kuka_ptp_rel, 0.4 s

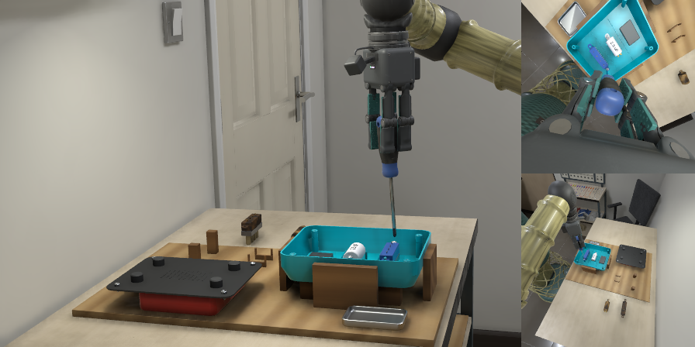R joints 112 33 98 118 -64 -98 -125, 540 -2 1104, 0 0 -100, 54 -84 -1, 31. Torso joints 527. Base. Camera 394 1362 1339, 25 -95 -20, -97 -25 -4

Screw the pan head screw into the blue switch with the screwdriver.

PTP_REL {A1 -0.83, A2 0.16, A3 -0.05, A4 0.65, A5 -0.85, A6 0.31, A7 1.04}
GRIP(0.3)
SET_torso({t1 -0.8})
